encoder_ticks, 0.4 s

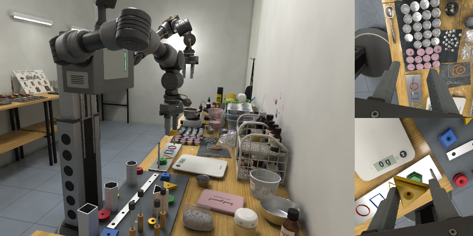R joints 102 20 -114 109 -68 4 10, 485 -151 175, 1 0 -100, -22 -97 0, 43. L joints 146 49 -131 129 -73 29 -118, 399 351 370, 0 0 -100, 98 -18 0, 40. Torso joints 758. Base. Camera 803 -1037 461, -31 92 -24, 95 32 4
3206,2276,755,3287,1272,2092,2165,43,3706,2606,563,3516,1219,2381,700,40,758,0,0,2048

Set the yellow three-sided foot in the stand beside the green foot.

3156,2159,775,3328,1270,2036,2429,33,3704,2605,563,3516,1221,2380,701,40,758,0,0,2048
